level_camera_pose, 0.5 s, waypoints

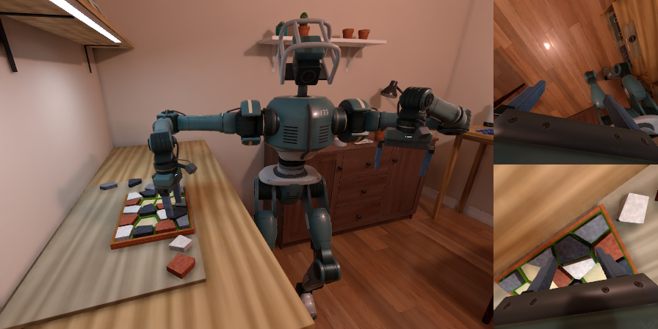R -235 395 670, 6 100 0, -5 0 -100, 74. L 467 277 683, 0 100 1, -90 0 43, 110. Base. Camera 462, 0 36 93, 100 1 0
R441599418506600500495500400074 L617569421500600501410500543110 B500500500

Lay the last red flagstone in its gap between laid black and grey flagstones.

R449597392503600502546500411065
